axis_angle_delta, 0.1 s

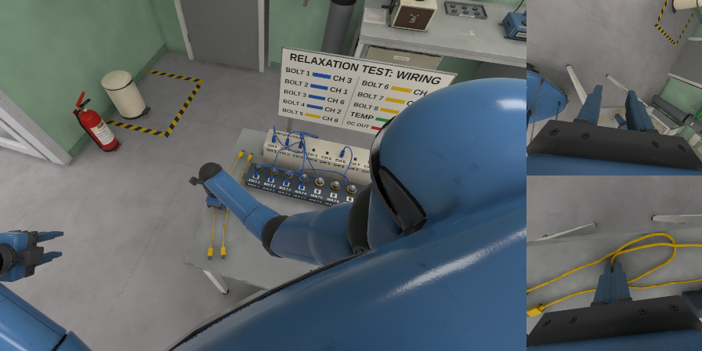R 536 -164 863, 0 0 -100, 68 -73 0, 3. L 556 265 1124, 40 -32 -86, 67 -54 51, 40. Base. Head -36 57. Camera 87 -41 1750, 44 -32 -84, -58 -81 0

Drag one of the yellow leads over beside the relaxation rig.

right position: 0.0 0.0 1.9; gripper: 0.0
base: 0.0 0.0 0.0
head: 0.1 0.0
